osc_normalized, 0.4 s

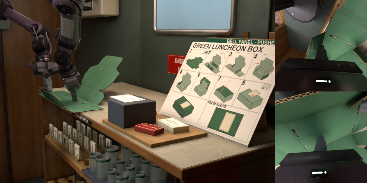R 452 -24 867, 29 28 -92, 12 94 32, 0. L 377 87 897, 2 -41 -91, 94 31 -12, 0. Base. Camera -57 -1397 1161, 51 84 -18, 86 -52 0

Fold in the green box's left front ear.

[0.001, -0.002, -0.001, 0.000, 0.000, 0.000, 1.00, 0.174, -0.050, -0.027, 0.006, -0.120, -0.288, 1.00, 0.000, 0.000, 0.000]
